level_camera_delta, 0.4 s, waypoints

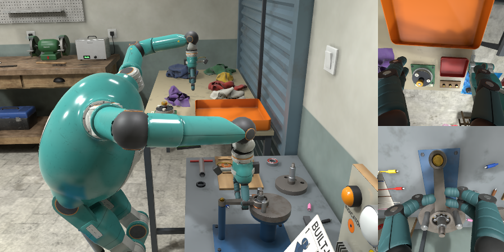R 144 590 821, 4 100 1, -1 -1 100, 14, tips 0 -17 129, 12 13 130, -12 14 131. L 8 473 1719, 1 100 0, 1 0 -100, 126, tips 0 75 145, 12 -74 147, -12 -74 147. Base. Camera 726, -1 38 92, 100 2 0

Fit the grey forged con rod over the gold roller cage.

R499506500500500500487t500510495i500492496m500490495 L500500500500500501500 B500500500
